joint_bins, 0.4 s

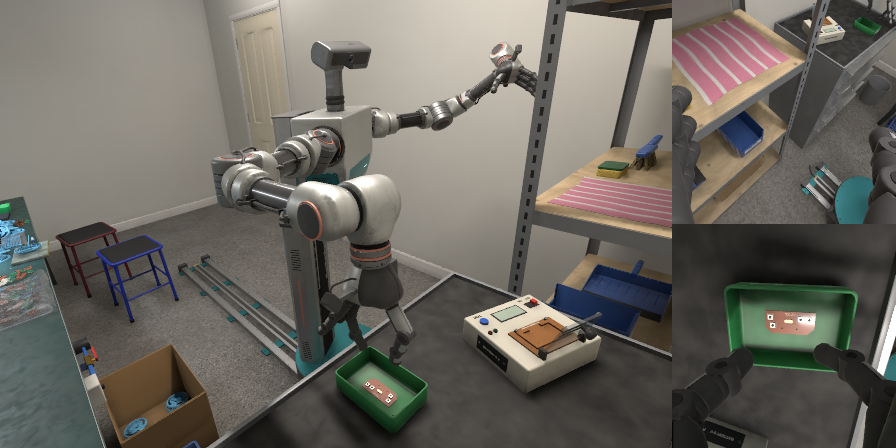R joints 55 97 -54 65 -91 87 -8, 382 -796 96, 7 -11 -99, -92 38 -10, 45, tips 0 -33 145, 23 100 132, 0 30 147, -23 100 132. L joints 86 43 -44 66 -63 89 -133, 636 233 402, 19 -85 -49, -97 -24 5, 126, tips 0 76 145, 23 -74 147, 0 -74 147, -23 -74 147. Torso joints 728. Base. Camera 495 -1228 500, -33 86 -39, 94 33 -7

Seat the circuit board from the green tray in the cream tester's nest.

132 104 141 87 116 155 124 92 128 128 128 128 128 128 128 128 128 128 128 128 128 128 128 128 128 128 128 255 128 128 128 128 128 128 128 128 128 128 128 128 128 128 128 128
